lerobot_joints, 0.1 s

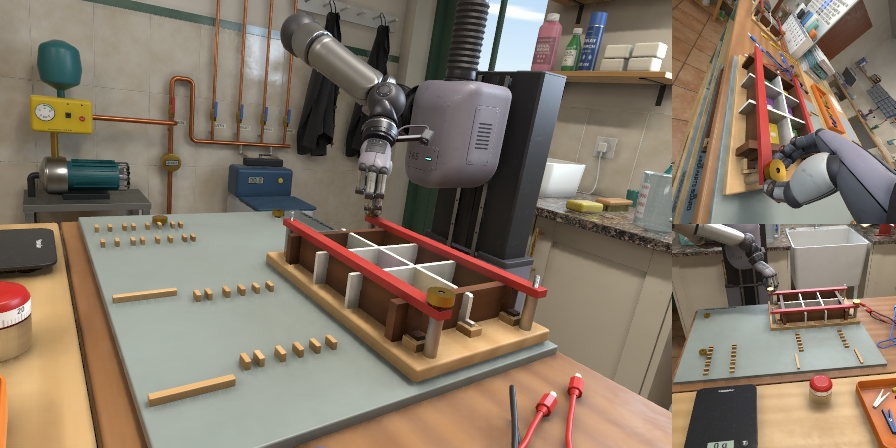R joints 121 22 69 136 64 52 -98, 321 105 102, 0 0 -100, 70 71 0, 22, tips 12 23 105, 20 57 106, 5 58 105, -8 34 55. Torso joints 755. Base. Camera 807 693 261, -55 -79 -25, -83 54 12
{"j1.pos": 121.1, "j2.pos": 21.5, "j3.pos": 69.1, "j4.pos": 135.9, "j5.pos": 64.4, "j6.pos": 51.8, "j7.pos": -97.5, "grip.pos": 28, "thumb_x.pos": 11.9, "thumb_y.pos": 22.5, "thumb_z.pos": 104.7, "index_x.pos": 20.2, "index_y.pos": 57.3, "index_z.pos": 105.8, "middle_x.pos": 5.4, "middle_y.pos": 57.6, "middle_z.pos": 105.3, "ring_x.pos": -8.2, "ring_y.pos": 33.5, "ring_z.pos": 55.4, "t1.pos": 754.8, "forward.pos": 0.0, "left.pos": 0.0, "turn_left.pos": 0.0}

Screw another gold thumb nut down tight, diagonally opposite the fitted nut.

{"j1.pos": 120.9, "j2.pos": 14.5, "j3.pos": 72.1, "j4.pos": 135.1, "j5.pos": 65.8, "j6.pos": 66.7, "j7.pos": -76.2, "grip.pos": 5, "thumb_x.pos": 15.0, "thumb_y.pos": 43.8, "thumb_z.pos": 97.2, "index_x.pos": 18.3, "index_y.pos": 44.9, "index_z.pos": 102.2, "middle_x.pos": 4.9, "middle_y.pos": 46.2, "middle_z.pos": 101.2, "ring_x.pos": -8.2, "ring_y.pos": 33.5, "ring_z.pos": 52.9, "t1.pos": 755.2, "forward.pos": 0.0, "left.pos": -0.1, "turn_left.pos": 0.0}
